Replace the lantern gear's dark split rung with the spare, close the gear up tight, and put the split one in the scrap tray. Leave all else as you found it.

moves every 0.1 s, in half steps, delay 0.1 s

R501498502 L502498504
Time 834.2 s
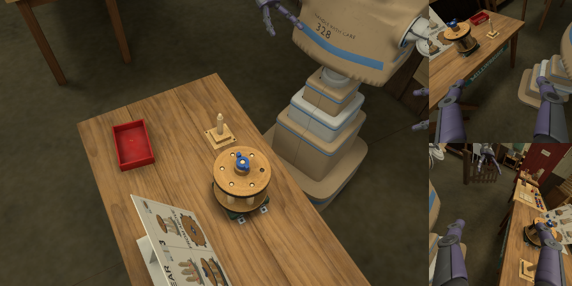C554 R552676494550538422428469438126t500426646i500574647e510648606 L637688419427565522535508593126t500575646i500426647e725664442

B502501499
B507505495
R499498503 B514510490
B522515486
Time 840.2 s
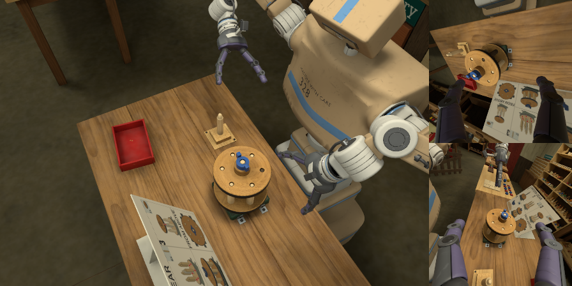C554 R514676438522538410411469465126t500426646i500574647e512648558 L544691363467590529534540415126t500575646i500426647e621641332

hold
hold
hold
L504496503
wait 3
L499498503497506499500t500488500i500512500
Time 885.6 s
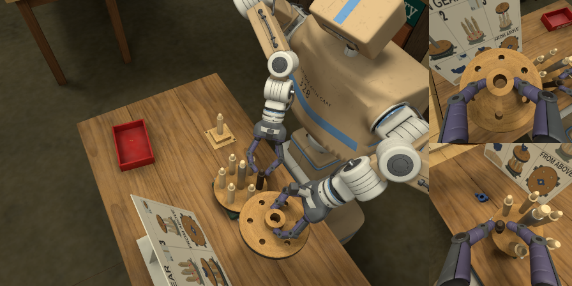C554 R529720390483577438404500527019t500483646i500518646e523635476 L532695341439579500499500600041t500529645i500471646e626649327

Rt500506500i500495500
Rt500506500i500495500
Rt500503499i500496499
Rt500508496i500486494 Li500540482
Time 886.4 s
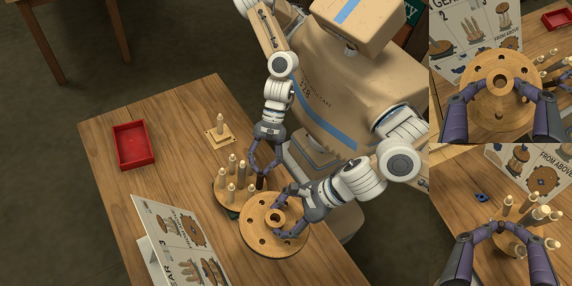C554 R529720390483577438404500527008t500489646i500513646e523635476 L532695341439579500499500600041t500529645i500471646e626649327

hold
R502484504
R502472504
R504458503
R508448507
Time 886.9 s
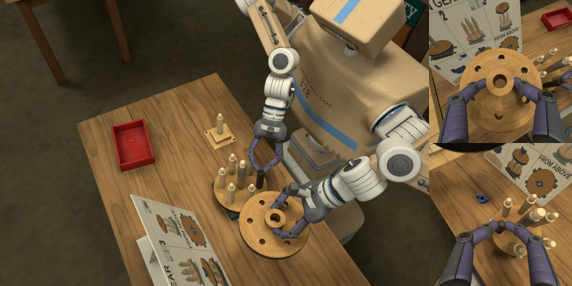C554 R529717390483577438404500527008t500489646i500513646e523634477 L532695341439579500499500600041t500529645i500471646e626649327

R517440527
R527440551
R526446578499504498500
R520452592497508495500e505460580
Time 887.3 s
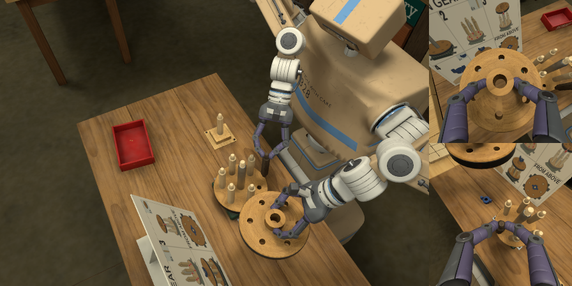C554 R533705397483576438404500527008t500489646i500513646e526628485 L532695341439579500499499600041t500529645i500471646e626649327

R493454596497518488500e493470592
R465456590498528481500e478488597
R442460583495536476500e468502600
R430464576493540472500e467512593
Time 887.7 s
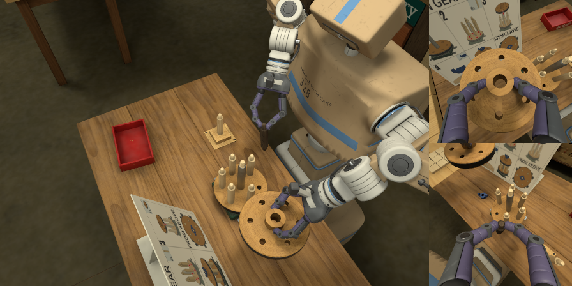C554 R529696416481576438410511541008t500489646i500513646e524622505 L532695341439579500499499600041t500529645i500471646e626649327

R419470567492542470500e465520585
R414478561492544470500 L502496504
R405490552493544472500
R401498543492544473500
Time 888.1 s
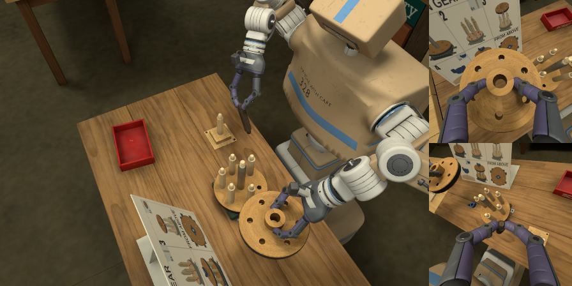C554 R512690429479577440431531565008t500489646i500513646e517625523 L532695341439579500499499600041t500529645i500471646e626649327

R399506535490542474500
R399510530490542474500
R397514529491542476500
R398516527489542477500e477530511
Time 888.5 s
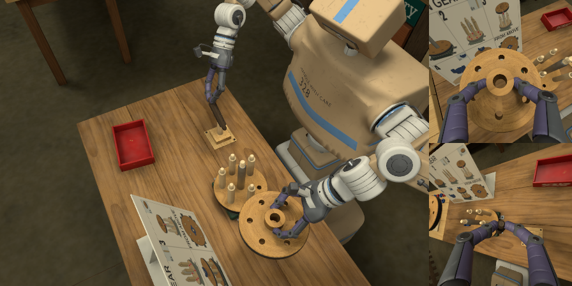C554 R490692436476578442461547579008t500489646i500513646e509634532 L532695341439579500499500600041t500529645i500471646e626649327

R398522527488544475500
R398524527488544475500
R402528527489542477500
R400532528487542477500
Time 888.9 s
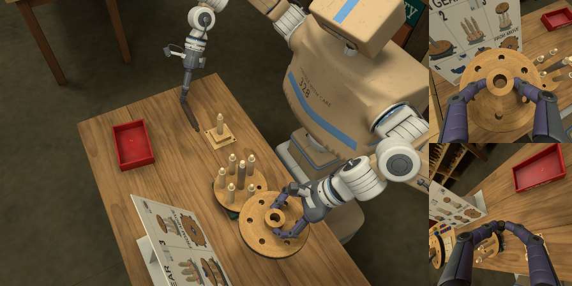C554 R468697441473578443497558581008t500489646i500513646e504641534 L532695341439579500499500600041t500529645i500471646e626649327

R403536524487542477500
R404538526487544477500
R405540523487544477500
R405542523485542478500
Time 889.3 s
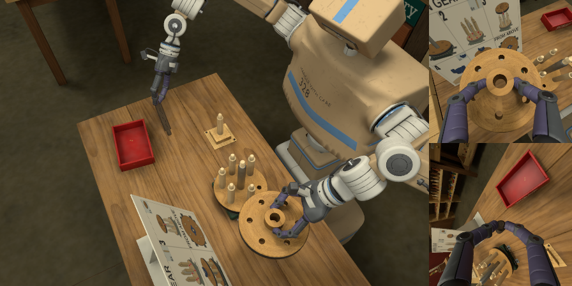C554 R446706446470578446532562572008t500489646i500513646e498648533 L532695341439579500499500600041t500529645i500471646e626649327

R407542522485540478500
R407542524485542478500
R413538522486540480500
R425532518490536483500
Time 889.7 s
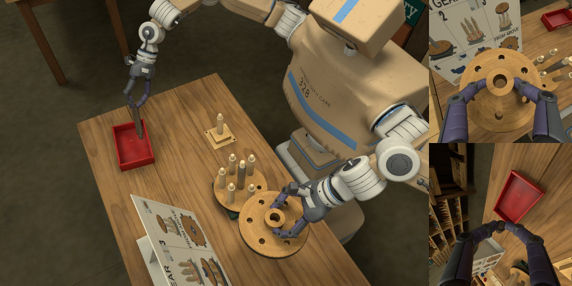C554 R426716451468578447561560552008t500489646i500513646e493657526 L532695341439579500499500600041t500529645i500471646e626649327

R446522512492526488500
R468512507495516494500
R486504502496508497500
R498498501
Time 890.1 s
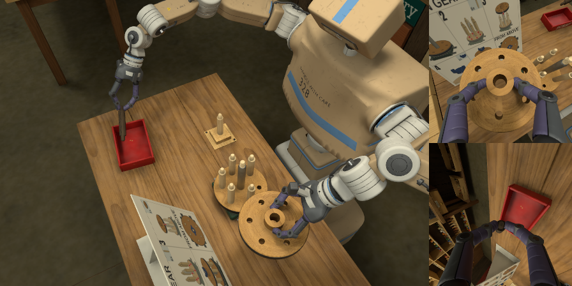C554 R416721453466579449574556538008t500489646i500513646e490663518 L532695341439579500499500600041t500529645i500471646e626649327

hold
hold
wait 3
R504498500
hold
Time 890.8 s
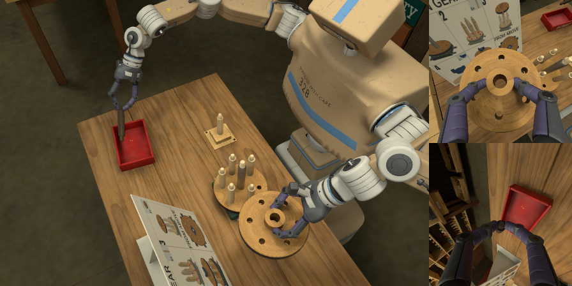C554 R415721453466579449574556537008t500489646i500513646e490663517 L532695341439579500499500600041t500529645i500471646e626649327

hold
hold
R504506498
R502518495497498499500
R498538487495496498500
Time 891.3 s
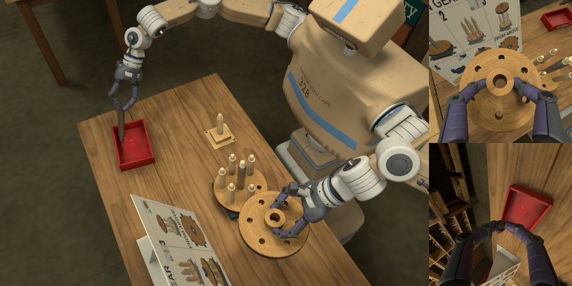C554 R415721453466579449574556537008t500489646i500513646e490663517 L532695341439579500499500600041t500529645i500471646e626649327

R496554482492494497500
R495560480492494497500
R497558484493496499500
R500548491496498500500
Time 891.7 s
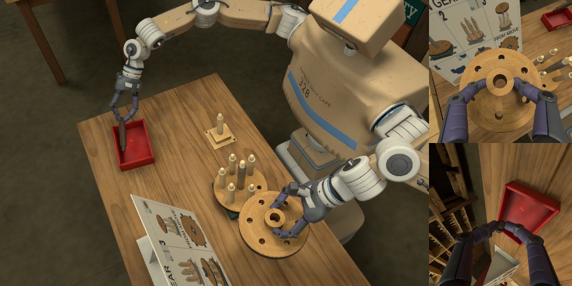C554 R414732449470577444574556538008t500489646i500513646e488671514 L532695341439579500499500600041t500529645i500471646e626649327

R503538496
R502532499
R503530501
R504528503
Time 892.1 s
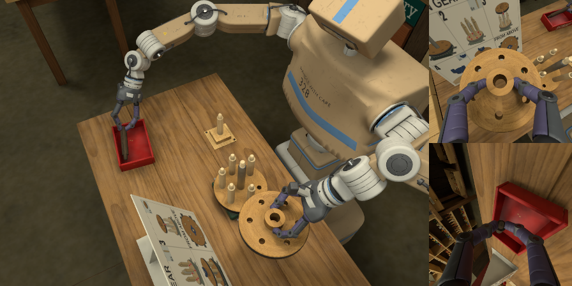C554 R414741447471576442573557537008t500489646i500513646e487678512 L532695341439579500499500600041t500529645i500471646e626649327

R504522505t500511495i500481491
R504510503t500504499i500493498
Rt500499500i500501500
Rt500497500i500503500
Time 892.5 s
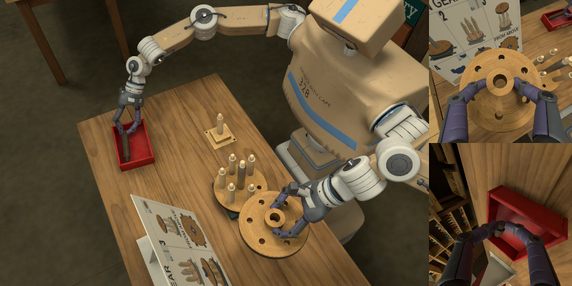C554 R414746447470576442573557537009t500489646i500514646e487681512 L532695341439579500499500600041t500529645i500471646e626649327

Rt500495500i500505500
Rt500491500i500507500
Rt500493500i500504500
Rt500496500
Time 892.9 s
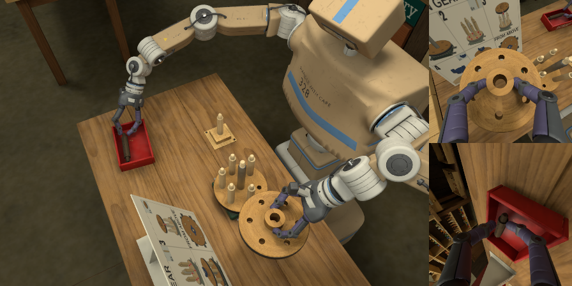C554 R414746447470576442573557537020t500483646i500519647e487681512 L532695341439579500499500600041t500529645i500471646e626649327

hold
hold
R505484506t500498500i500502500
R507468510
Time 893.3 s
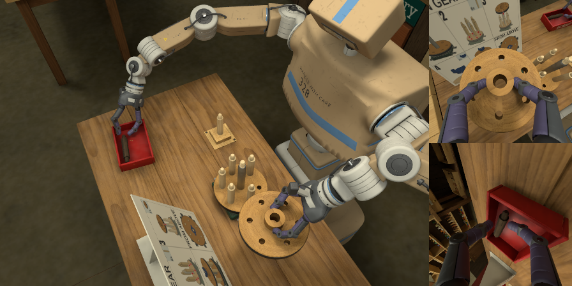C554 R414746447470576442573557537025t500479646i500521647e487681512 L532695341439579500499500600041t500529645i500471646e626649327

R512442516500498500500
R521422521501494502500
R544420517504480513500
R566434508508462525500e516448566
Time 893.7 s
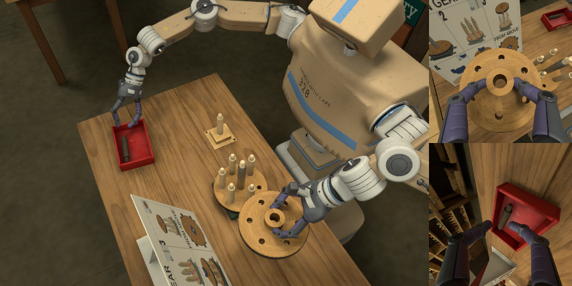C554 R416736450471576442572557539029t500477646i500522647e488674518 L532695341439579500499500600041t500529645i500471646e626649327

R582450501512448534500e520454566
R590466494514440538500e521462552
R596472492513436540500
R596474492514434542500
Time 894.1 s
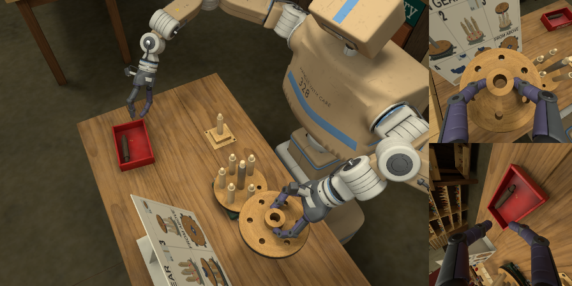C554 R432725450473574438540567563029t500477646i500523647e492663532 L532695341439579500499500600041t500529645i500471646e626649327

R598472491514432544500
R597472489514434542500e515486526
R598472491514434542500e514486520
R598472491514432544500e515480513
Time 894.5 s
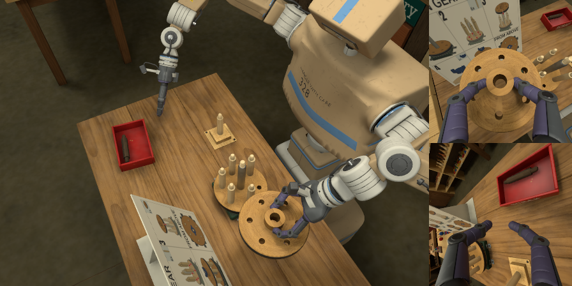C554 R452720448480573434485564575029t500477646i500523647e496659541 L532695341439579500499500600041t500529645i500471646e626649327

R599472490516432543500
R597472489516432543500
R595476495514432542500
R595484499512434543500
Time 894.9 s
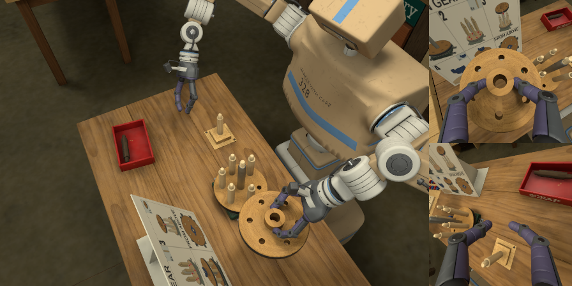C554 R472714446488575435434543562029t500477646i500523647e500653544 L532695341439579500499500600041t500529645i500471646e626649327

R589498511509436542500
R579510522507440539500
R564518527504448531500e509504524
R550518525501458526500
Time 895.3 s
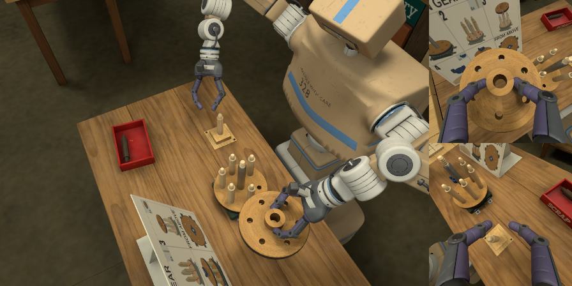C554 R490714447494576436405514526029t500477646i500523647e503651547 L532695341439579500499500600041t500529645i500471646e626649327

R535512519501472517500
R521506512502482508500
R510502506
R504500505500498500500
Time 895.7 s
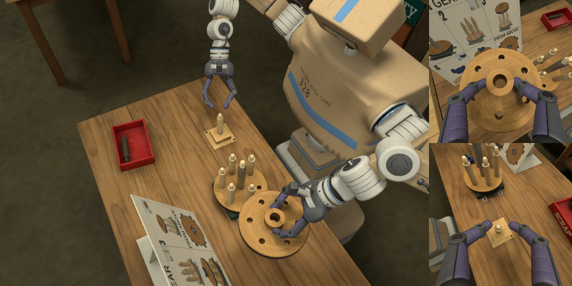C554 R498717451498577436400500504029t500477646i500523647e504652551 L532695341439579500499500600041t500529645i500471646e626649327

R504498503
hold
hold
R504508498
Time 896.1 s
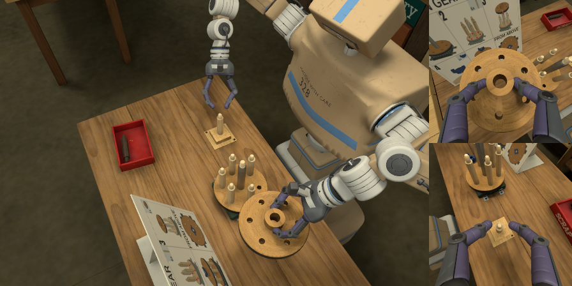C554 R498717451498577436400500503029t500477646i500523647e504652551 L532695341439579500499500600041t500529645i500471646e626649327

R505520497
R505532496
R505540497
R504538498
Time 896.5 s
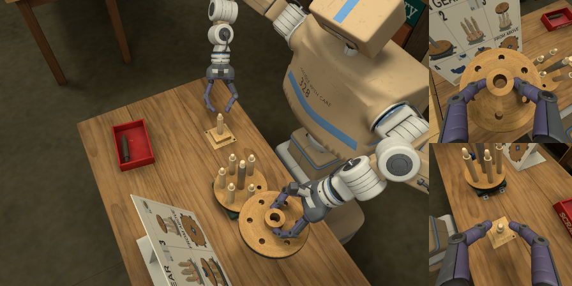C554 R499722450499577436400500503029t500477646i500523647e503654550 L532695341439579500499500600041t500529645i500471646e626649327

R503524501
R501512502
hold
Lt500472490
